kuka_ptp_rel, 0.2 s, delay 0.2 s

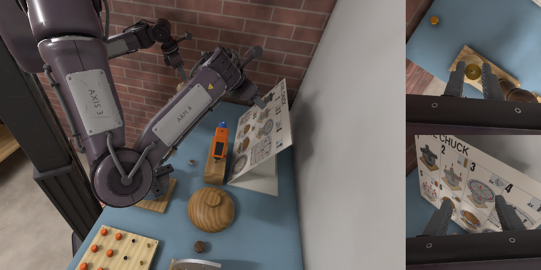R joints -2 40 -5 126 -44 -60 76, 524 -241 317, 74 0 -67, 0 -100 0, 60. L joints -13 3 -10 124 -18 -86 17, 440 136 227, 40 -8 -91, -19 -98 0, 23. Torso joints 947. Base. Camera 88 -668 680, 38 63 -67, 89 -45 8

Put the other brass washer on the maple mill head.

R: PTP_REL {A1 0.11, A2 -0.05, A3 -0.09, A4 -0.07, A5 -0.01, A6 -0.06, A7 -0.02}
L: PTP_REL {A1 -0.19, A2 0.23, A3 0.05, A4 -0.40, A5 0.08, A6 0.64, A7 0.01}
L: GRIP(17.6)
